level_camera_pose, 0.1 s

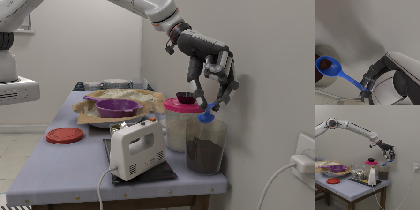R 144 157 641, -2 84 -54, 99 -6 -12, 10, tips 21 48 177, 34 80 178, 9 81 178, -14 61 80, -31 59 73. Camera 395, 1 26 97, 100 -5 0
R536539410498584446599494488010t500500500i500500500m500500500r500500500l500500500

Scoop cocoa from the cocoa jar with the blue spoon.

R538537412501575434600495496000t502515496i498491497m500493497r500500499l501500500
